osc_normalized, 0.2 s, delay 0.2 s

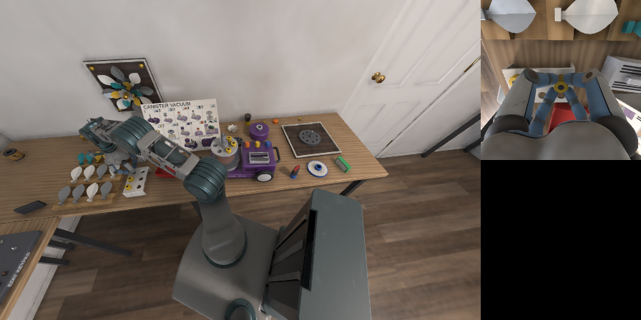R 690 -151 78, 0 0 -100, -27 -96 0, 21, tips 0 -19 157, 20 0 158, 0 21 157, -21 0 157. Base. Head -69 52. Camera -33 93 778, 22 -58 -79, -93 -36 0

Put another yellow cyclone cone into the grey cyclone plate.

[-0.141, -0.097, 0.114, 0.000, 0.000, 0.000, 0.92, 0.000, 0.000, 0.000, 0.000, 0.000, 0.000, 0.000, 0.000, 0.000, 0.000, 0.000, 0.000, 0.000, 0.000, 0.000, 0.000, 0.000]
